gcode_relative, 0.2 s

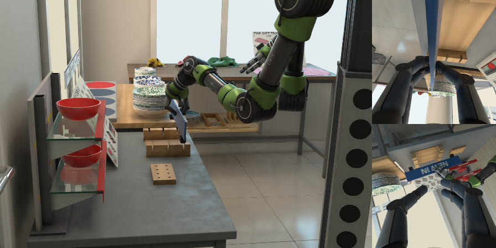R 273 -433 265, 64 55 -54, -47 83 30, 26, tips 0 -22 146, 12 21 146, -12 21 146. L 518 -230 112, 9 -50 -86, 95 29 -8, 0, tips 0 9 145, 12 -8 147, -12 -8 147. Base. Camera 130 1567 591, 19 -94 -28, -98 -20 2

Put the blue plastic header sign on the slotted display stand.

T1 G91 G1 X0.0 Y0.0 Z0.0 A0.0 B0.0 C0.0 S25.1
T2 G91 G1 X15.5 Y35.6 Z23.8 A-0.2 B1.2 C-0.5 S0.0
